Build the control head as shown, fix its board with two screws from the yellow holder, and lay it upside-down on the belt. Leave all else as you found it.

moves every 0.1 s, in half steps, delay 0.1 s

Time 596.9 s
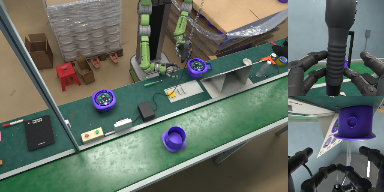C556 R590816530600500496504500600087t518449647i518551647m482507646r482494645e524789605 L596774531505485401400494496060t519553648i518477647m482476645r482520646e613774667

R470498505519500500500
R482498509539498499500
R493498512553498497500
R498496511560500497500
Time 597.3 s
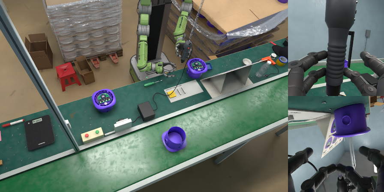C556 R586816531600500496504480598087t518449647i518551647m482507646r482494645e523789606 L596774531505485401400494496060t519553648i518477647m482476645r482520646e613774667

R500494512569500496500
R501492513576500497500
R500490512581498496500
R499488510583498497500
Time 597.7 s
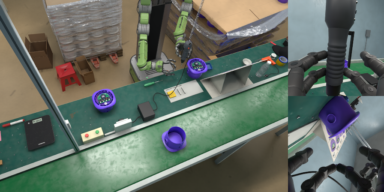C556 R586815533600500496503432574087t518449647i518551647m482507646r482494645e522789608 L596774531505485401400494496060t519553648i518477647m482476645r482520646e613774667

R501488509589500498500
R502488506590500497500
R500490504592498496500
R499494503592498496500
